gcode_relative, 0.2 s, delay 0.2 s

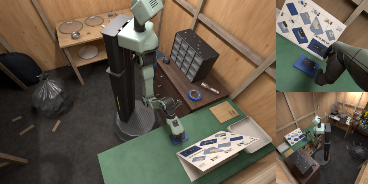R 443 -247 128, 9 5 -99, 76 -65 3, 29, tips 22 23 129, 22 90 131, 8 52 89, -14 48 80. Base. Camera 337 -665 1103, -24 51 -83, 90 43 1

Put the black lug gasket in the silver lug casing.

M2
